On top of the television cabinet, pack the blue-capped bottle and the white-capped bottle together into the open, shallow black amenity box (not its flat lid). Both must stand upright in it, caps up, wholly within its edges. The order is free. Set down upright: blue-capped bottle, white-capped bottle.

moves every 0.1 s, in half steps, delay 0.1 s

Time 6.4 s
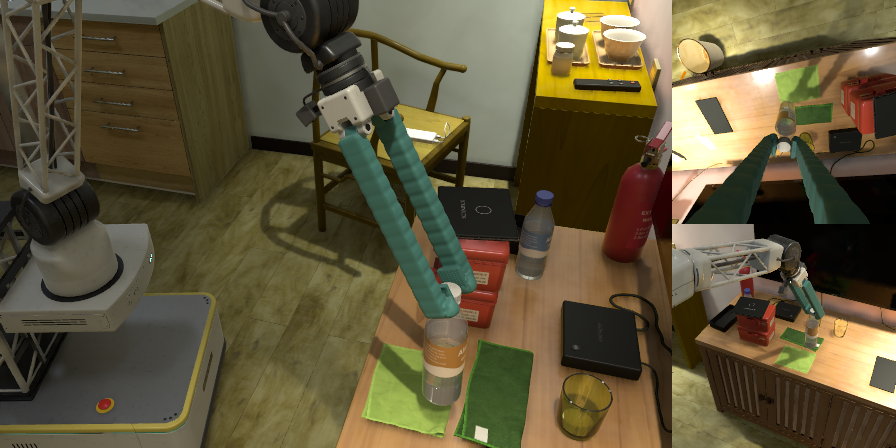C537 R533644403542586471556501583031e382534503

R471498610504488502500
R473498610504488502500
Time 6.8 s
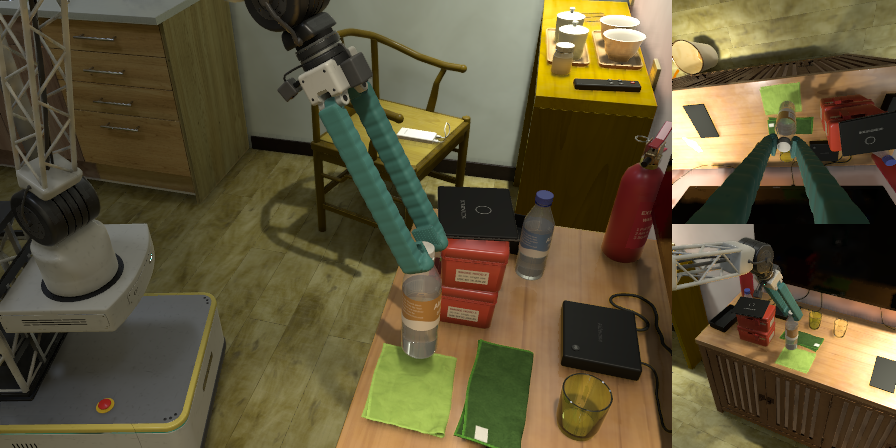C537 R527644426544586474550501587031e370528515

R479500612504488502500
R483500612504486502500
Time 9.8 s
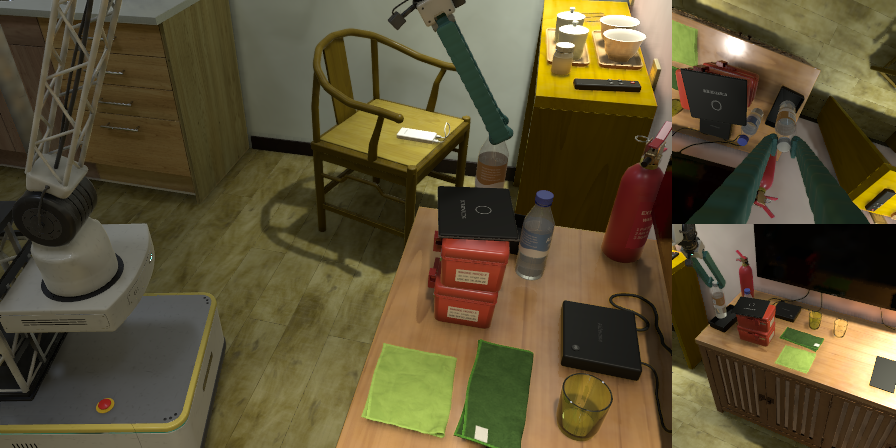C537 R580647522550587496508500600031e400537535

R498538502
R500548500
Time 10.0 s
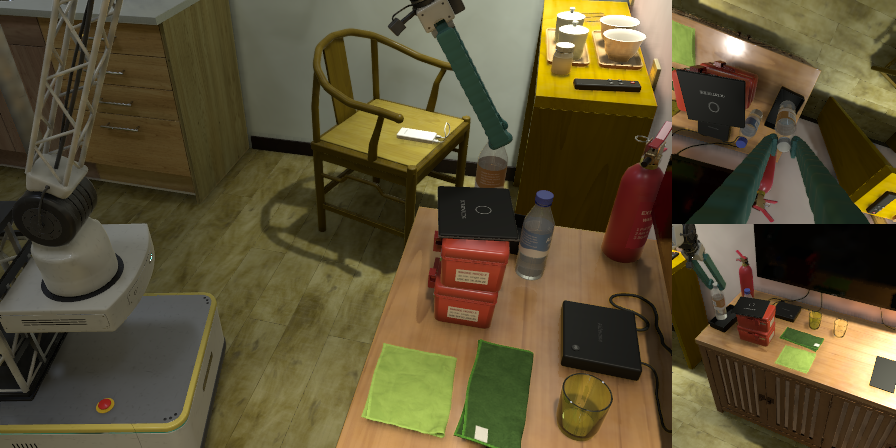C537 R580651522550587496508500600031e401537535

R498552500
R500544500
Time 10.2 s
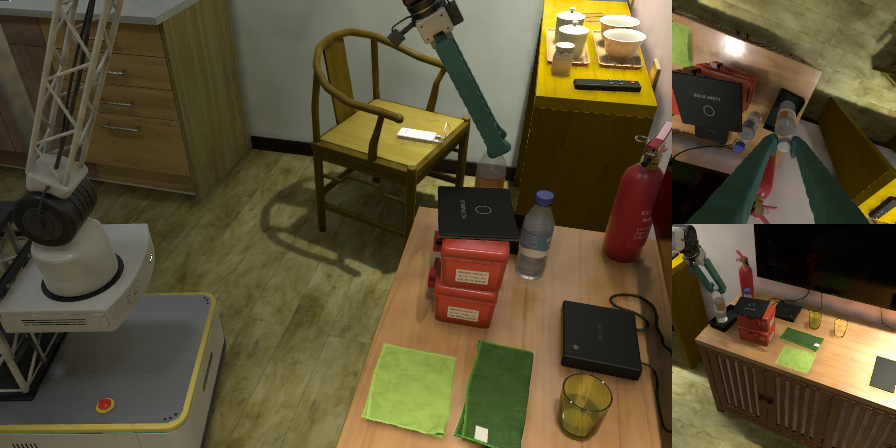C537 R580657522550587496508500600031e402538535

R498530502
R498518502
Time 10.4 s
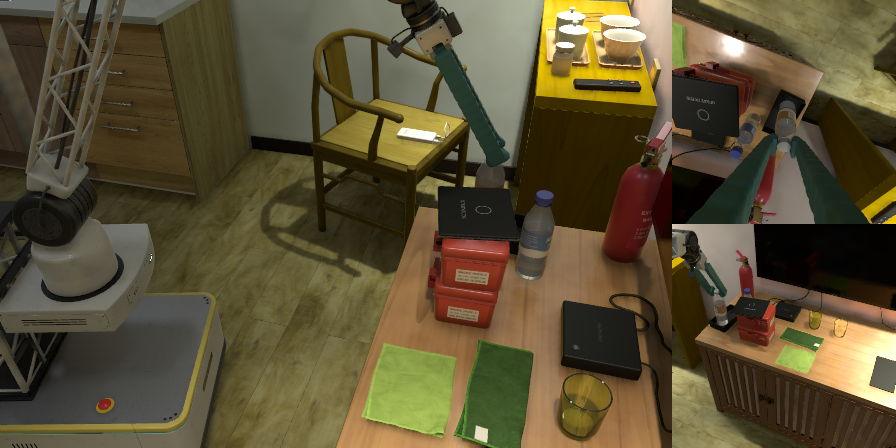C537 R579661522550587496508500600031e402538535

R498512500
hold
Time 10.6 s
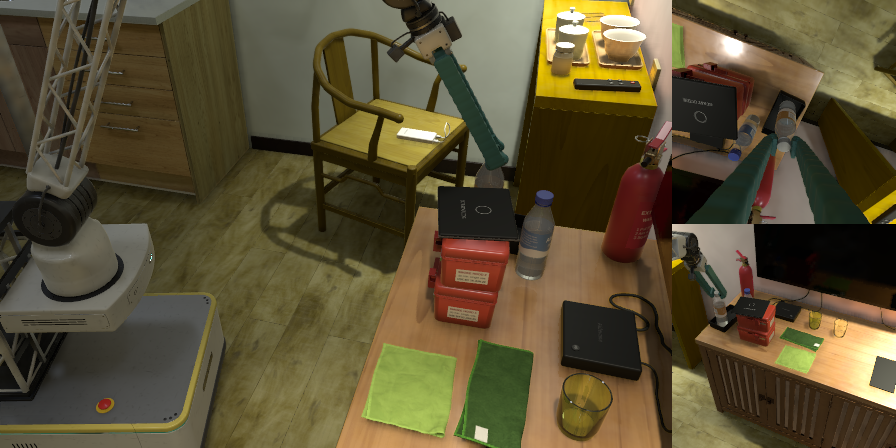C537 R579662522550587496508500600031e403538535

hold
R500500500
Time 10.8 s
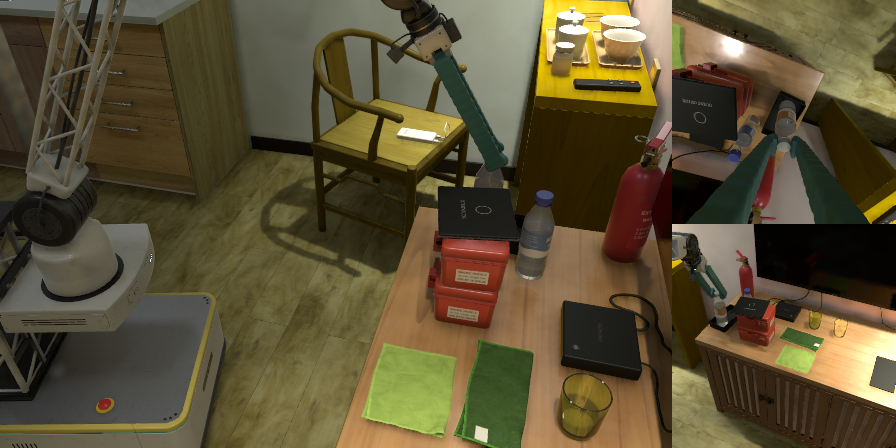C537 R579662522550587496508500600031e403538535

hold
R500502500500500500534
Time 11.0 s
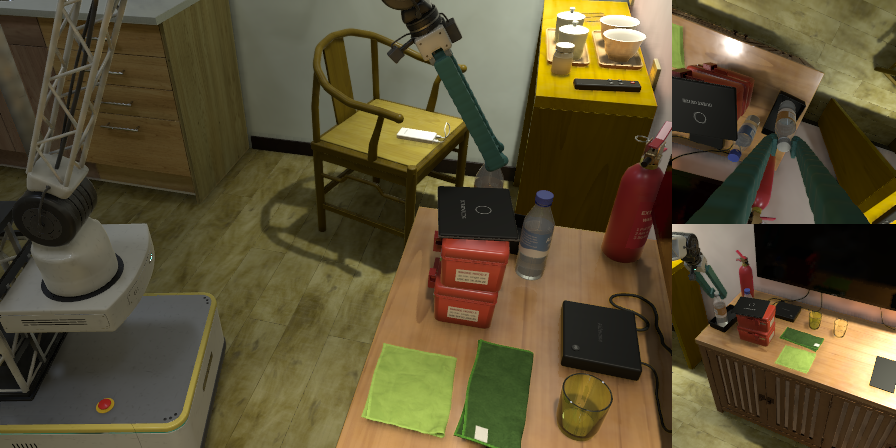C537 R579662522550587496508500600031e403538535

hold
hold
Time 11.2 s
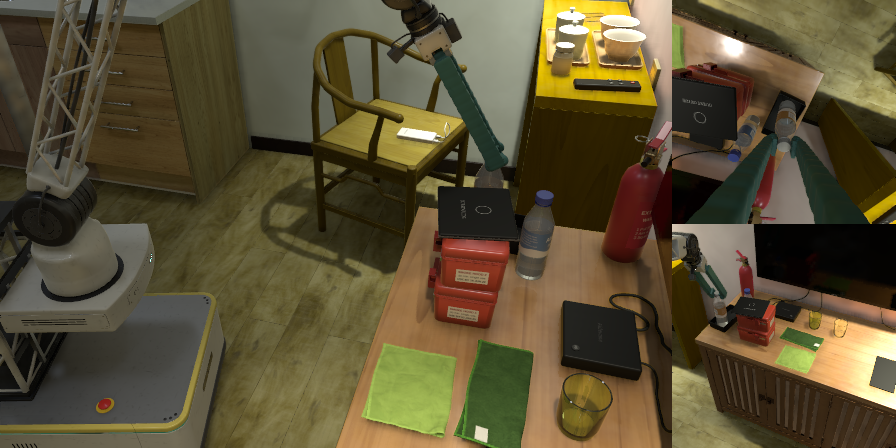C537 R579662522550587496508500600031e403538535

hold
hold
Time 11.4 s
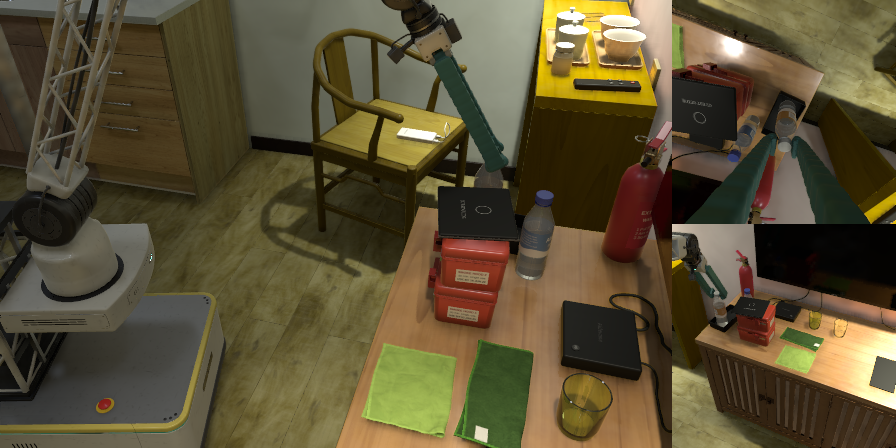C537 R579662522550587496508500600044e403538535

hold
hold
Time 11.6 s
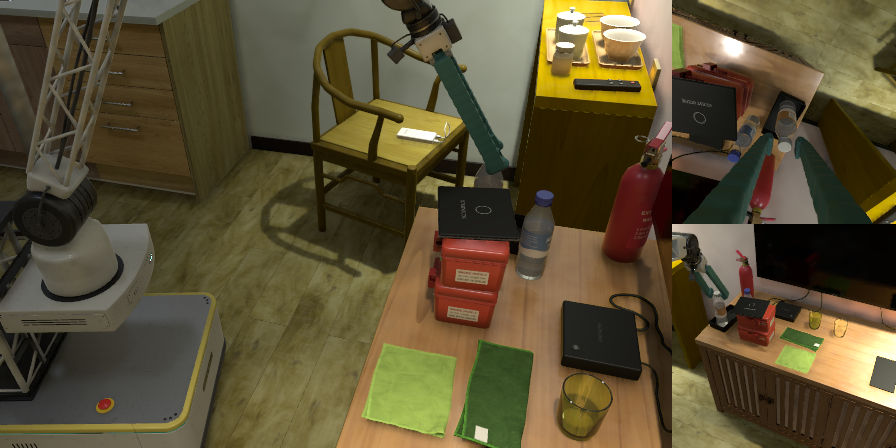C537 R579662522550587496508500600062e403538535

hold
hold
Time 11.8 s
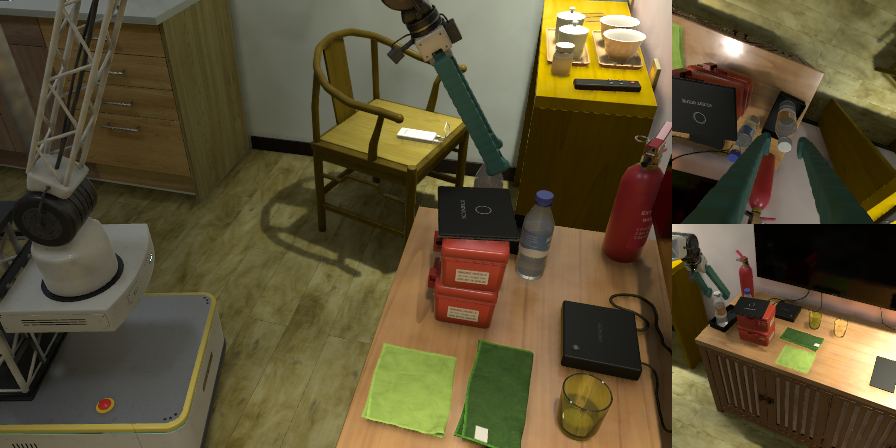C537 R579662522550587496508500600065e403538535

hold
R500488500
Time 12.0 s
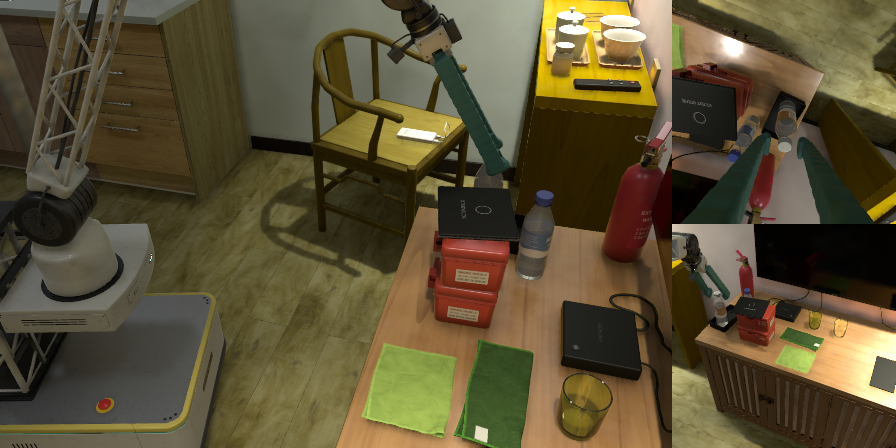C537 R579662522550587496508500600065e403538535

R500476500
R500454500
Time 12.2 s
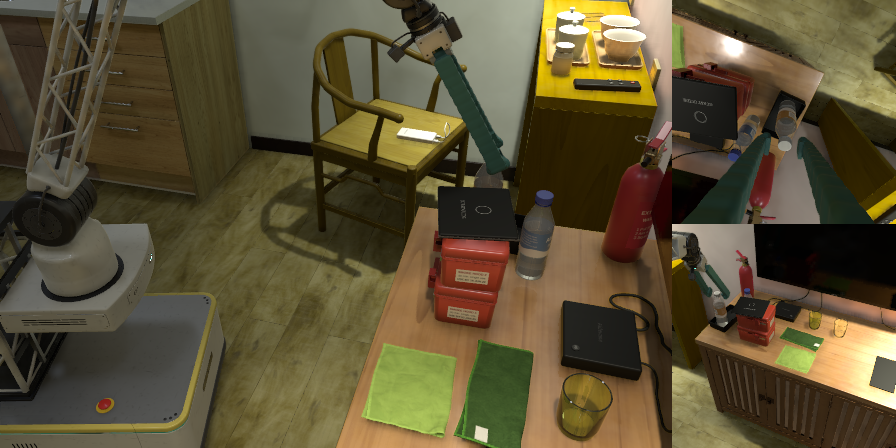C537 R579660522550587496508500600065e402538535

R502438496
R508432482500502500500
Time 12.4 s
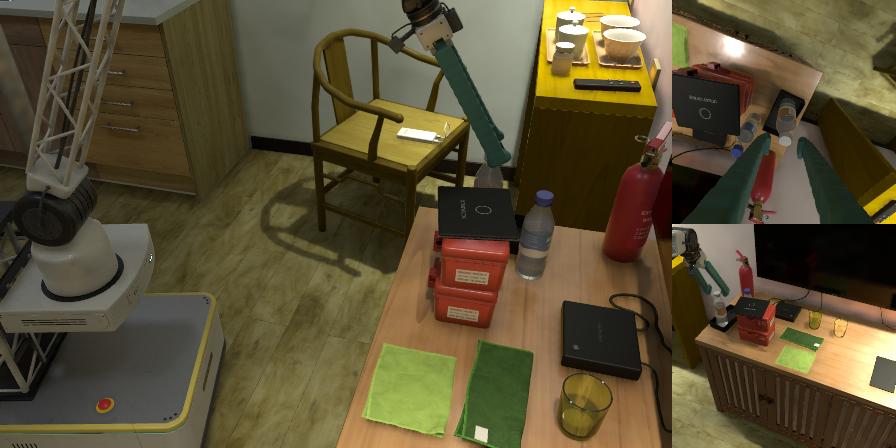C537 R580653522550587496508500600065e401537535

R516444464500504500500
R526466438500506498500
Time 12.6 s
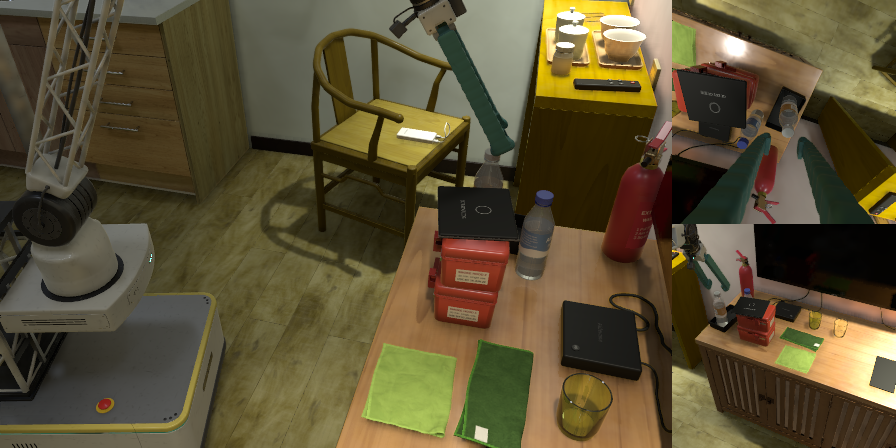C537 R581647518549587496509500600065e402538534

R533484418500508498500
R539506406500510500500
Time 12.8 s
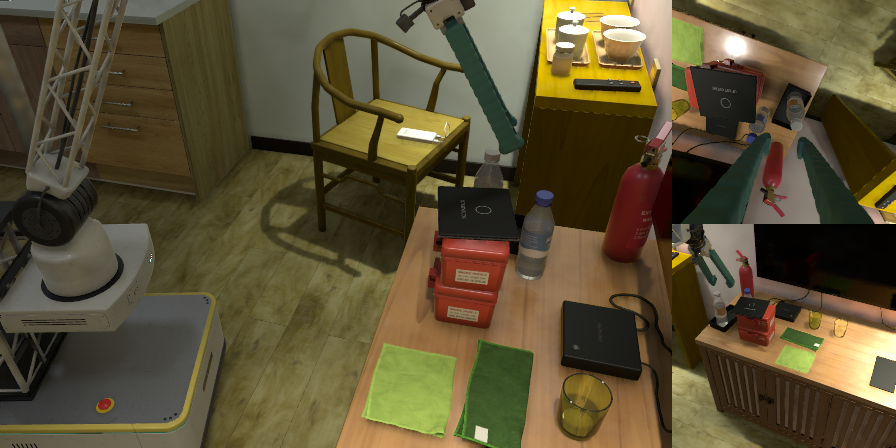C537 R584645510549587495512499599065e405540531

R541518404498510500500
R537526412498510498500
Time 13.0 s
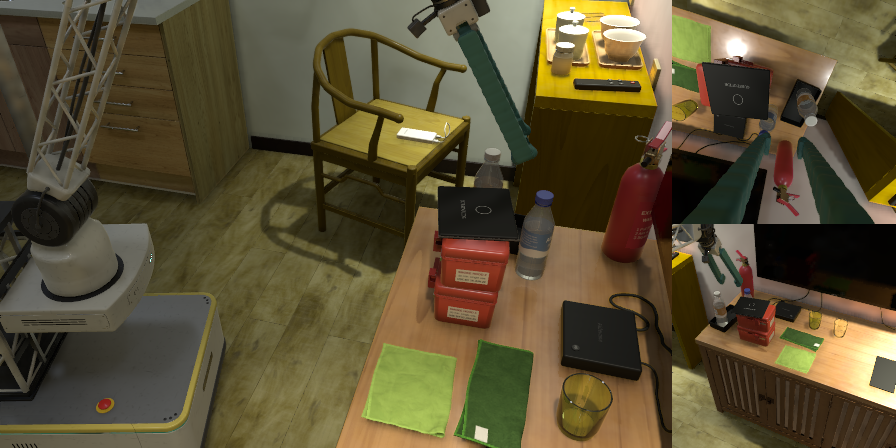C537 R590647497548587493516499599065e411543527

R529520428498508496500
R520514450498506498500
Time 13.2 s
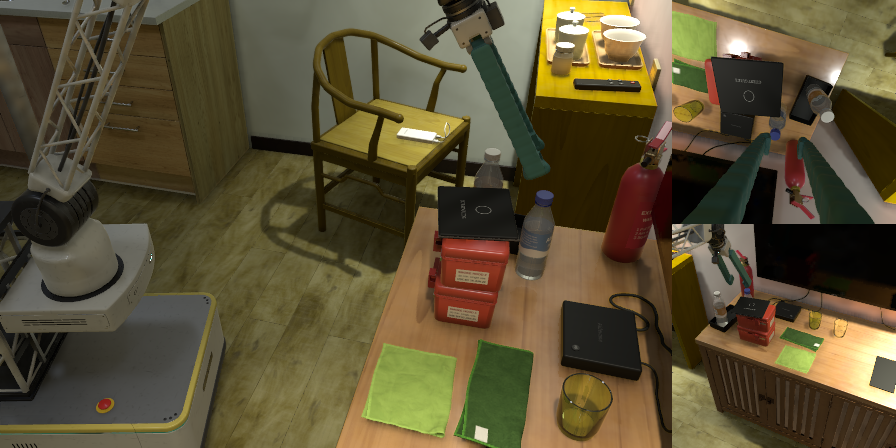C537 R593649490549587492518499598065e415546524

R512508472
R506506486
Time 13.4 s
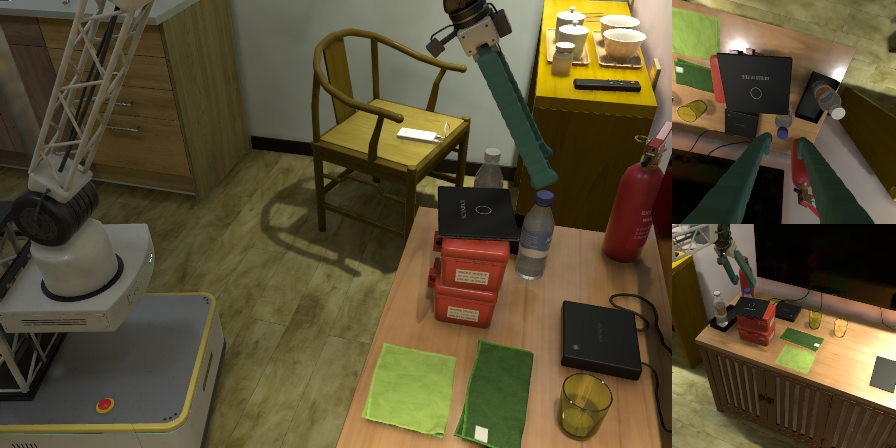C537 R594650488548587492519499598065e417547522

R500500494498502498500
hold
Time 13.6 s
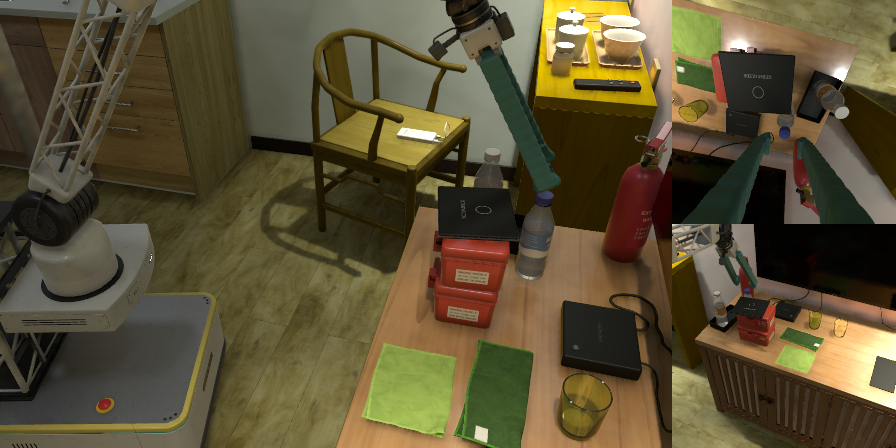C537 R594651487549587491519499598065e417547522

hold
R502508500
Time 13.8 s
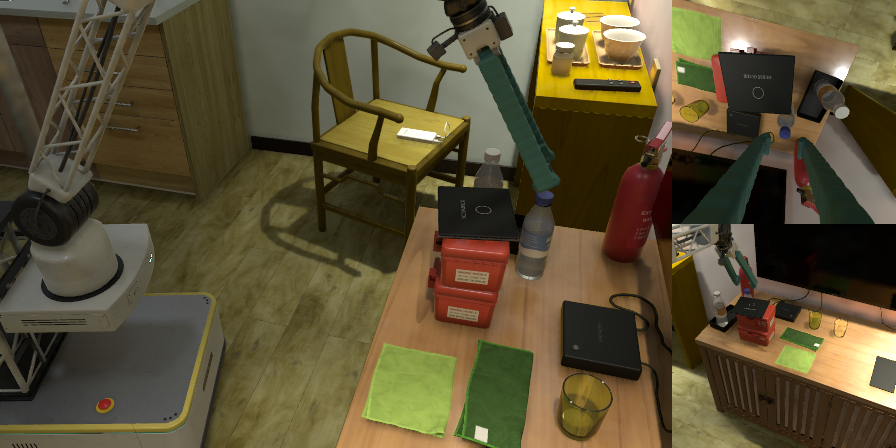C537 R594650487549587491520500598065e416547522

R506520500
R510538500
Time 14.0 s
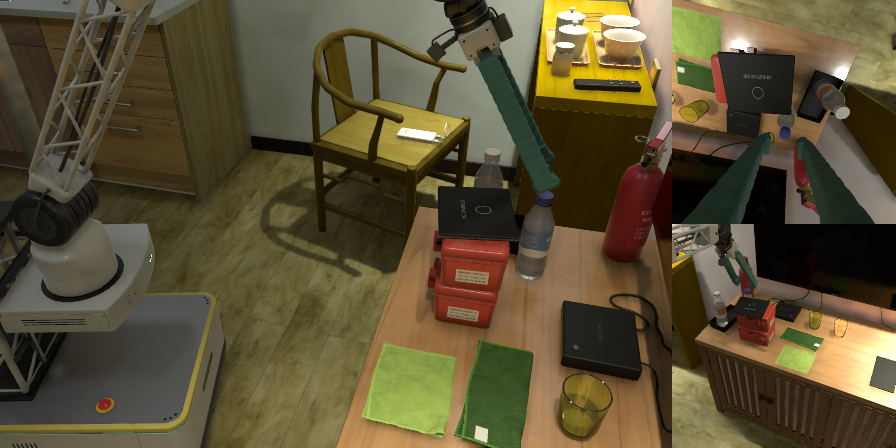C537 R594652487549587490520500598065e417547522

R512552500
R512554498
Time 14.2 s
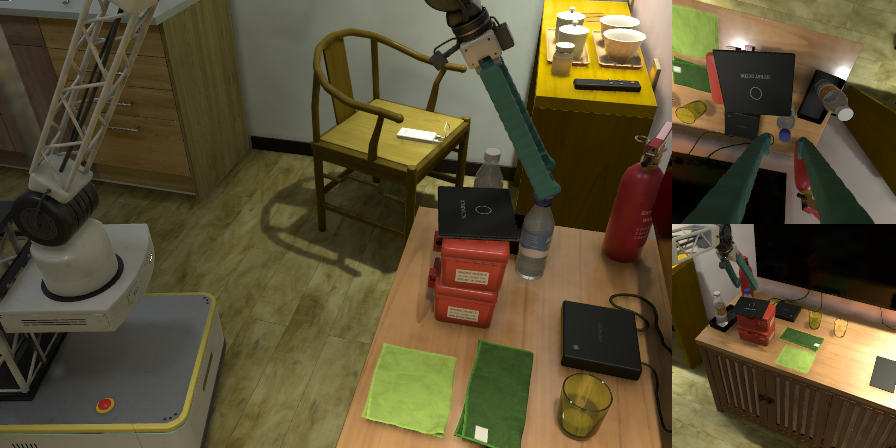C537 R596659487549587490520500598065e419548522

R510546498
R506534498
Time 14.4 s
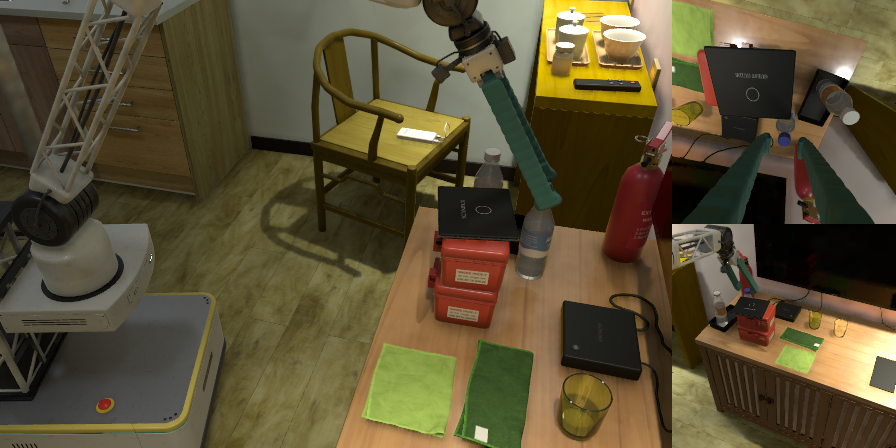C537 R597663487549587490520500598065e421550522

R504522500
R502510500
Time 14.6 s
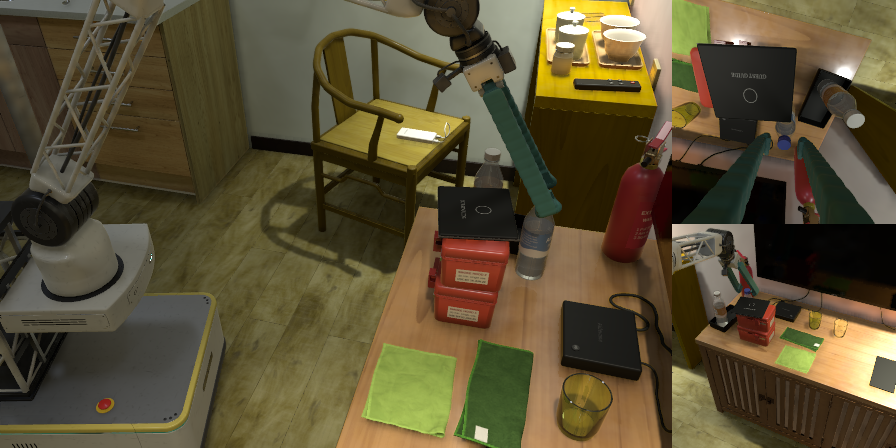C537 R597666487549587490520500598065e421550521

hold
hold
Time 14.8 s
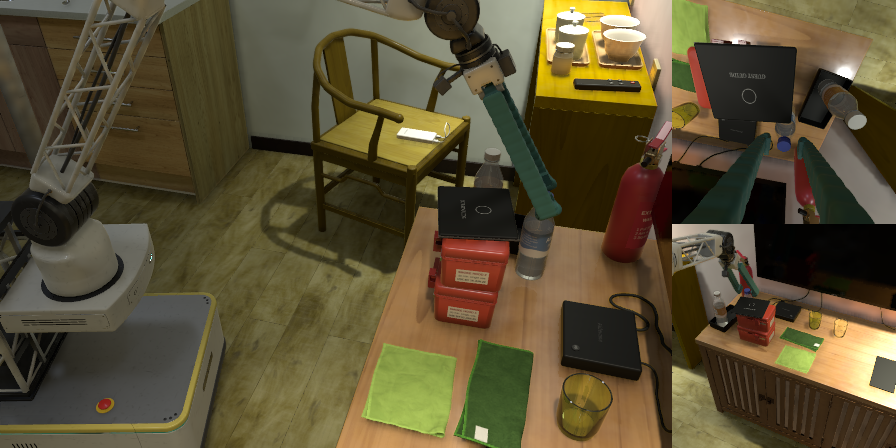C537 R597666487549587490520500598065e422550521

hold
hold
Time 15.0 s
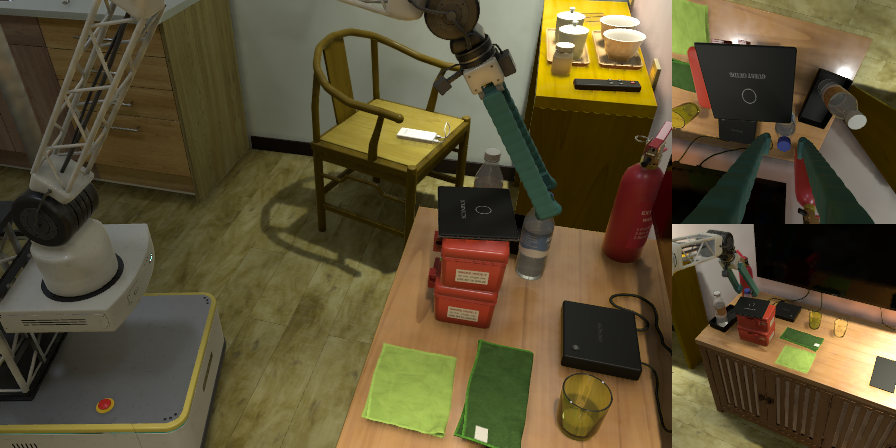C537 R597666487549587490520500598065e422550521

R500500500500500500460
hold
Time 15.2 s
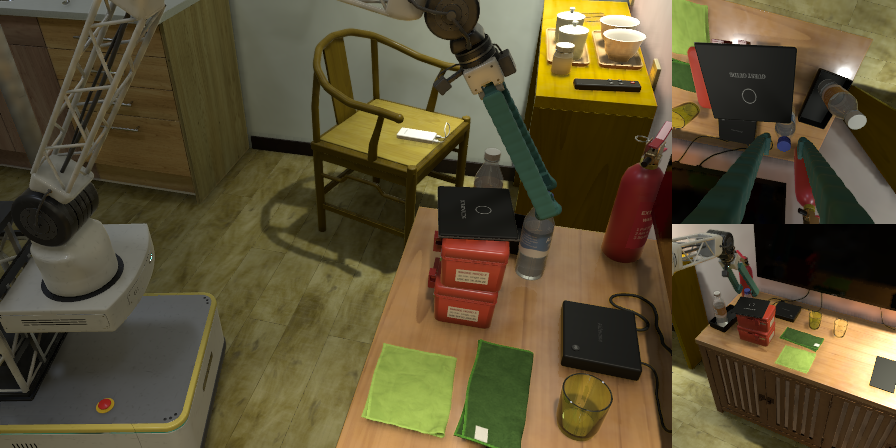C537 R597666487549587490520500598065e422550521

hold
hold
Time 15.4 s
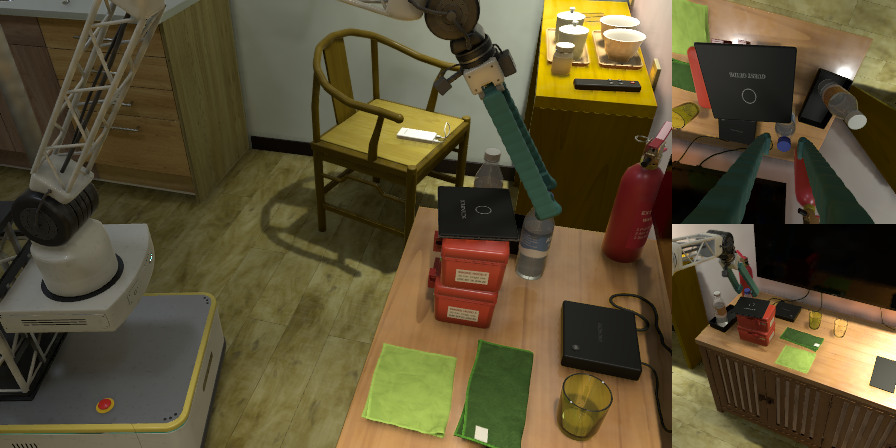C537 R597666487549587490520500598061e422550521

hold
hold
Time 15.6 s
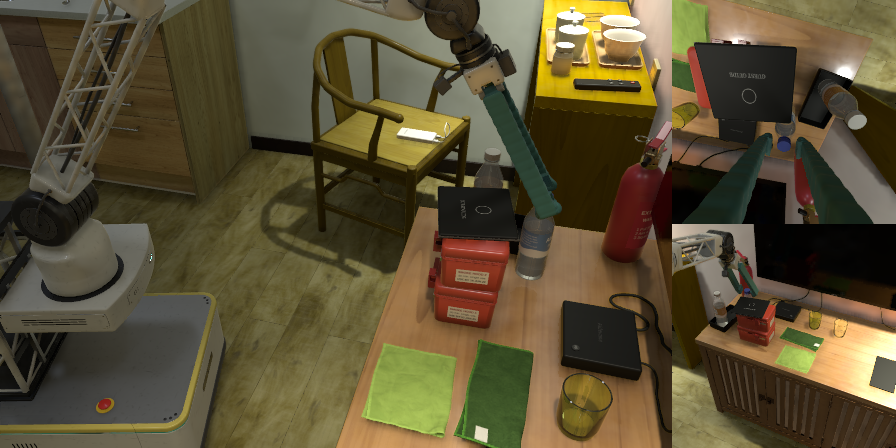C537 R597666487549587490520500598049e422550521

hold
hold
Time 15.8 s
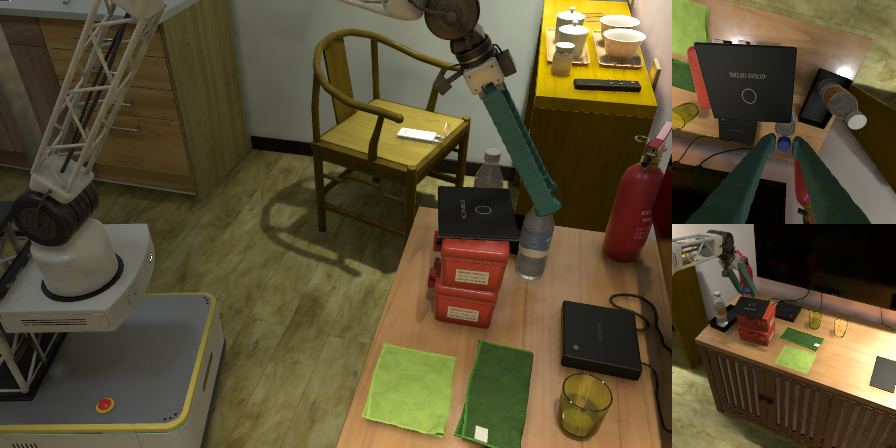C537 R597666487549587490520500598032e422550521

hold
hold
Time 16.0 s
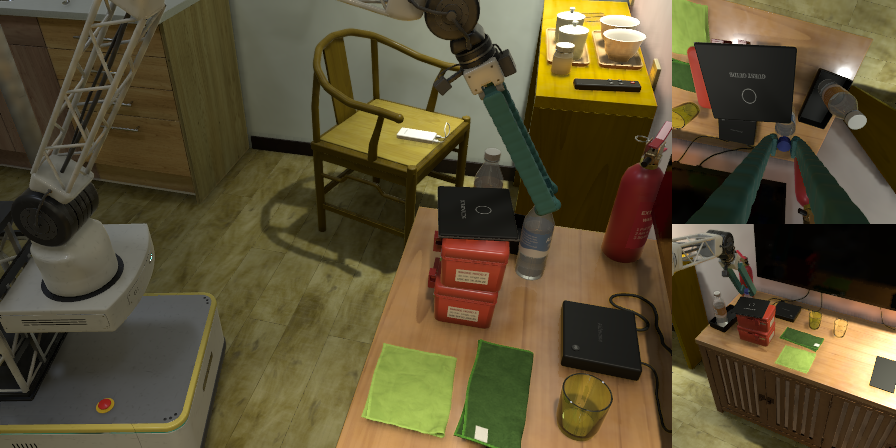C537 R597666487549587490520500598031e422550521

hold
hold
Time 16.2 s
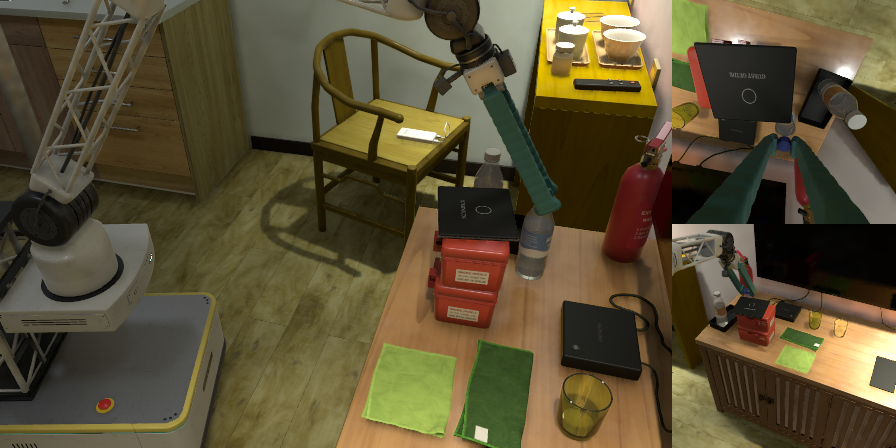C537 R597666487549587490520500598031e422550521

R500492500
R500480500
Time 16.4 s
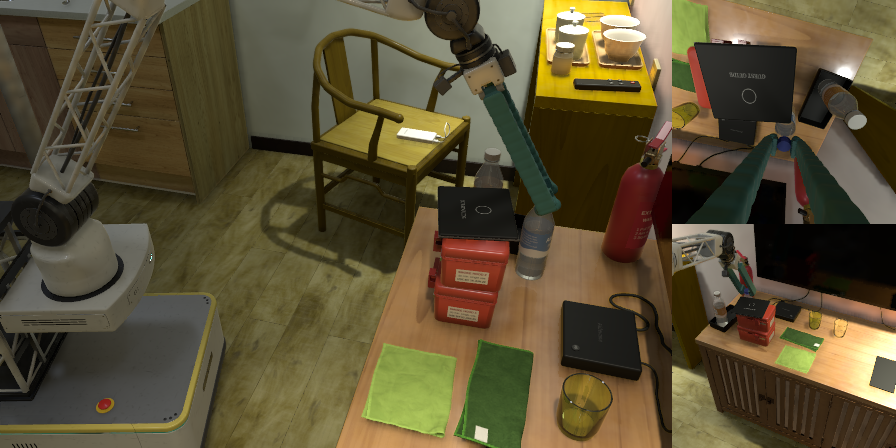C537 R597666487549587490520500598031e422550521

R498462500500502500500
R498448500500504500500
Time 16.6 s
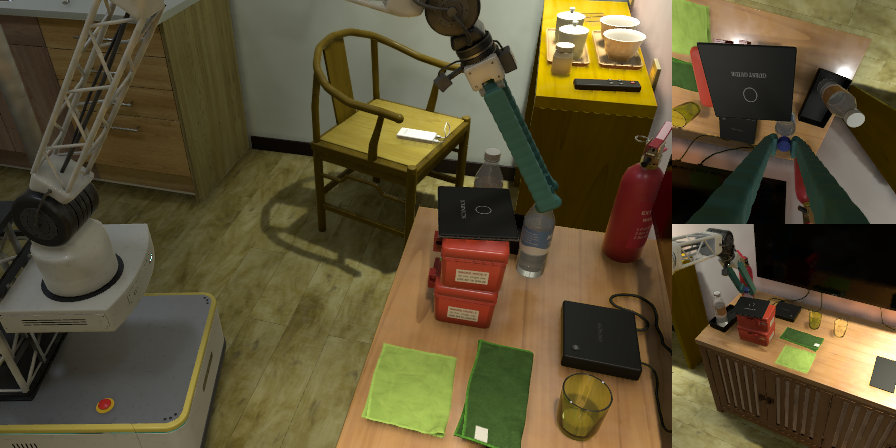C537 R597662487549587490520500598031e421550522

R500442506500508500500
R500448516500510500500
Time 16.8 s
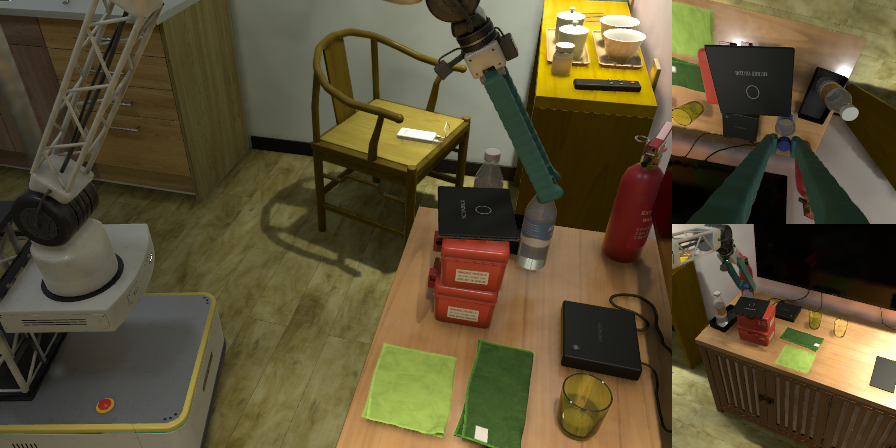C537 R597656487548587489523499597031e420549522

R502458536498512500500
R504466558498512498500
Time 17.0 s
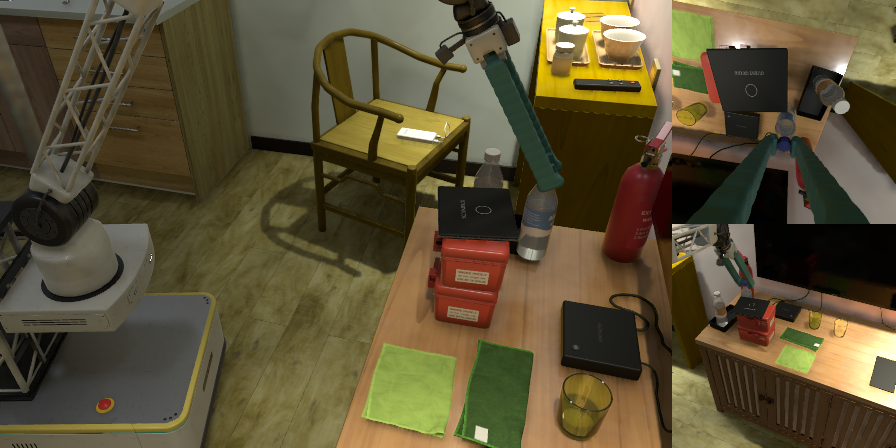C537 R597651490548587487527500596031e420549525

R503478578500514500500
R503486586500512500500
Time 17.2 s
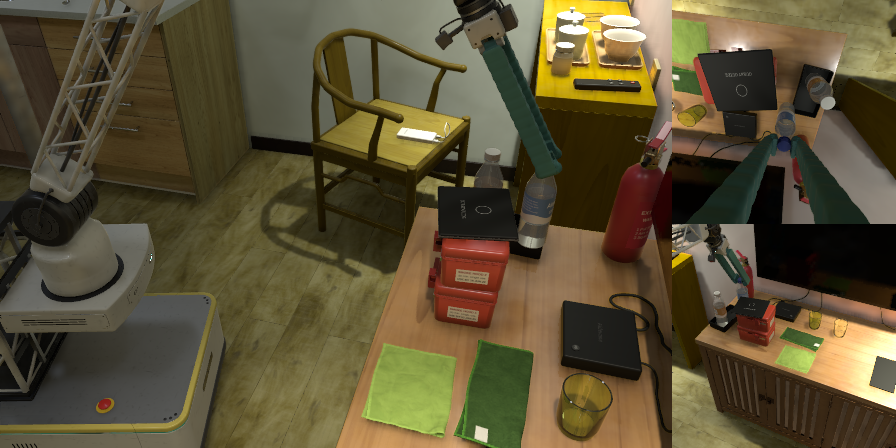C537 R598649498547587484532500595031e420548530

R503496578500508500500
R502500562502504500500
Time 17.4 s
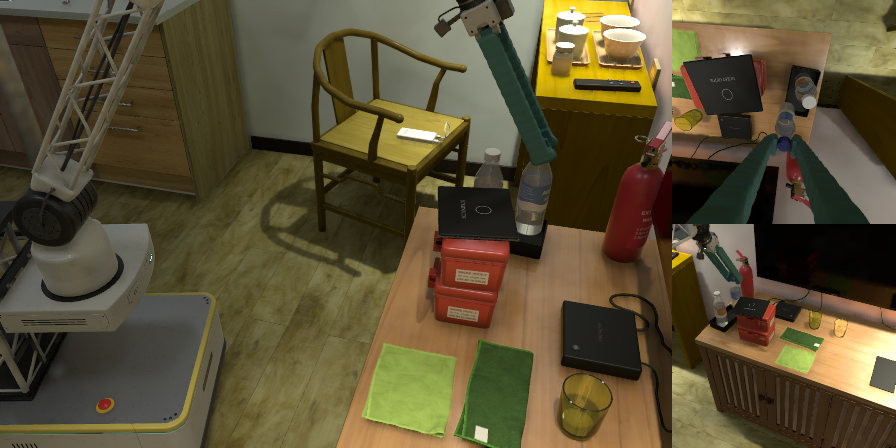C537 R598648507547586482535501594031e421548535

R502500542
R502500526
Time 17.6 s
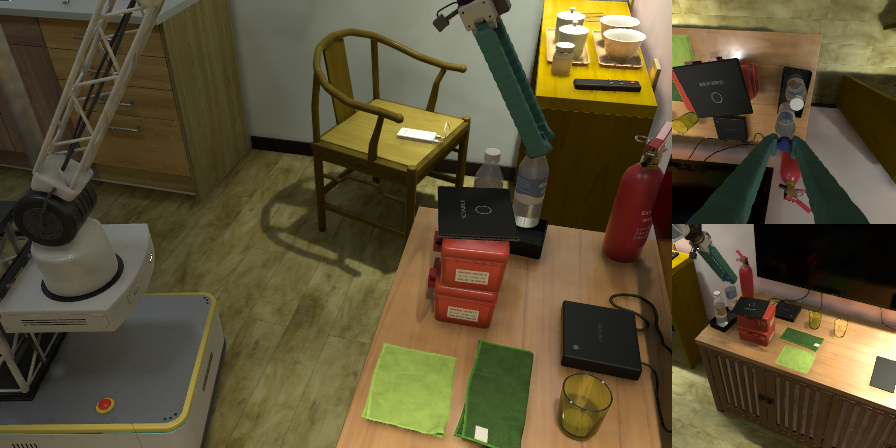C537 R598649512546587482536500593031e421549537

R500498510
hold
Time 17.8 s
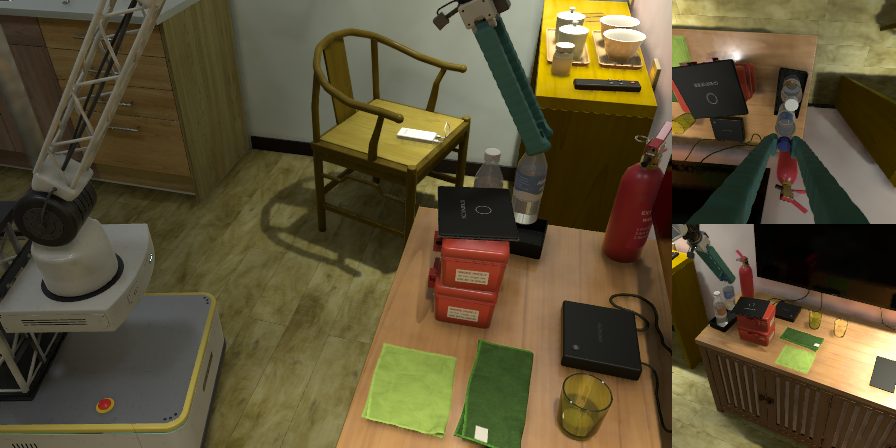C537 R598649514546587482536500593031e421549537

hold
R500500500
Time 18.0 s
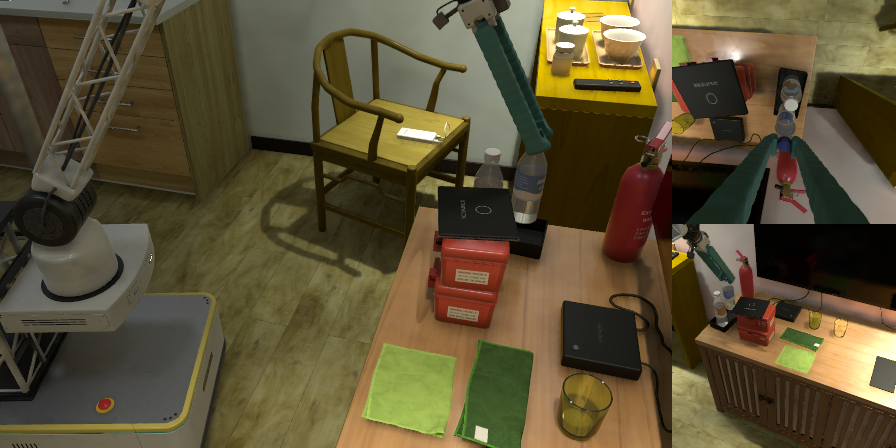C537 R598649514547587483535500594031e421549537

hold
R500506500
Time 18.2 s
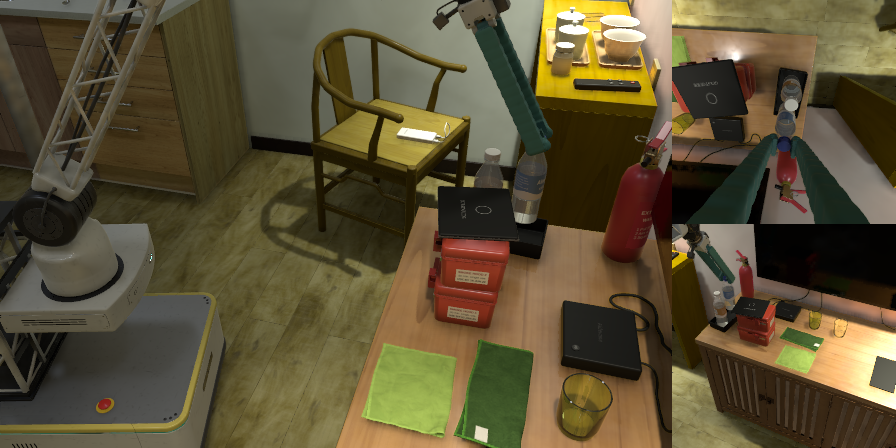C537 R598649514547587483535500594031e421549537

R500514500
R500528500
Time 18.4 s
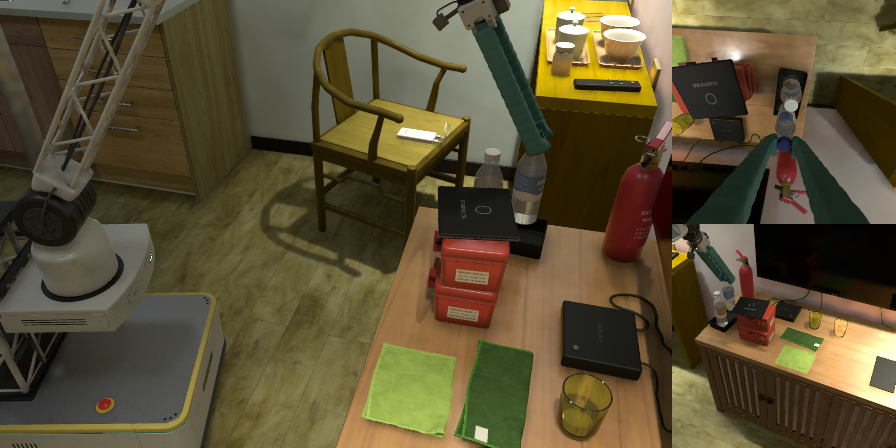C537 R599650514547587483535500593031e421549537

R498540500
R498550500
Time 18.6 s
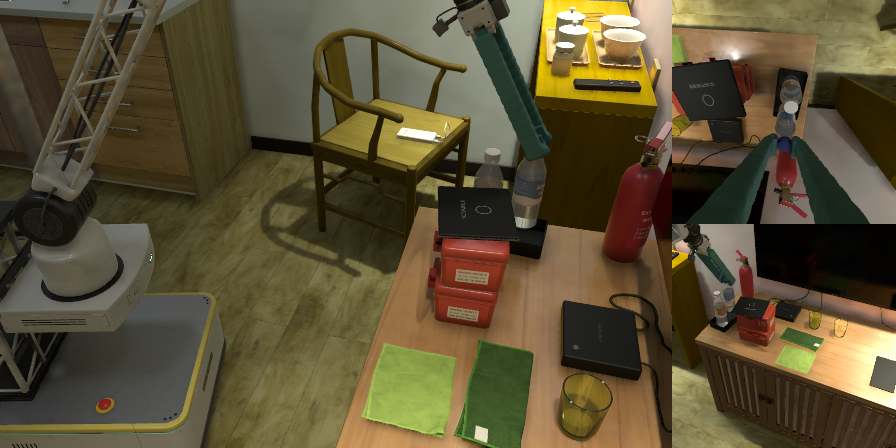C537 R599655514547587483536500593031e421549537

R500550500
R500542500
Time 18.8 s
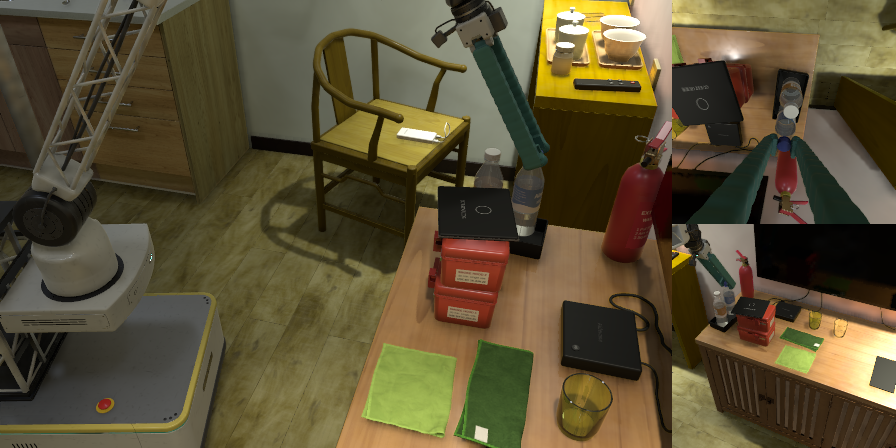C537 R599660514547587482535500594031e422549537

R498530500
R498518502
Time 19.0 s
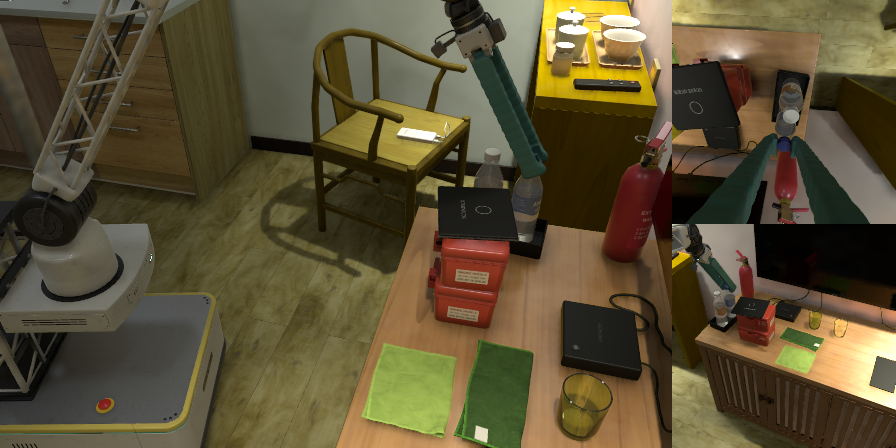C537 R599664514547587482535500594031e423550537

R500512500
R500506500
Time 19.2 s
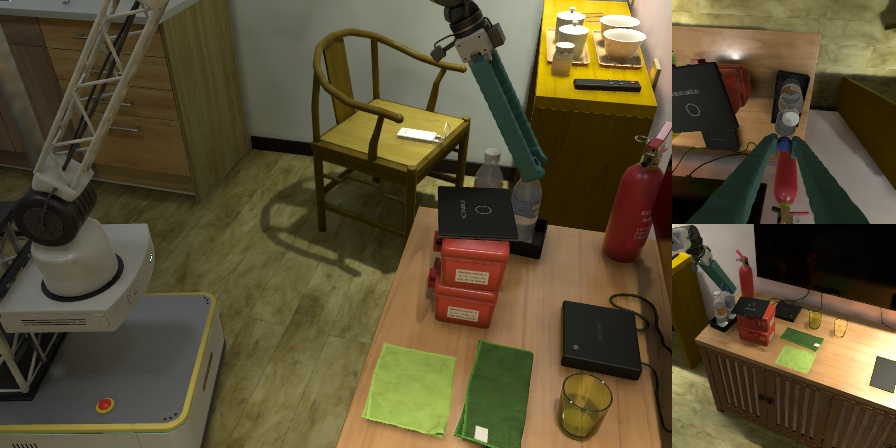C537 R599665514547587483535500593031e423550537

hold
hold
